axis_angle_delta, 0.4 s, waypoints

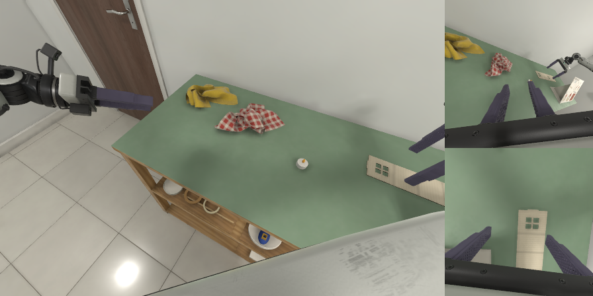R 289 -635 900, 7 5 -100, 64 -77 1, 128. L 573 83 1037, 4 -92 -38, -61 -33 72, 44. Base. Head -14 52. Camera 143 -18 1348, 60 -15 -79, -24 -97 0

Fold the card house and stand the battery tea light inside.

right position: -6.1 -11.8 -0.2; rotation: -0.39 0.53 0.75 7.5
left position: -3.2 -3.1 -7.2; rotation: -0.68 0.26 -0.68 19.5
base: 0.0 0.0 0.0
head: 0.1 -0.1
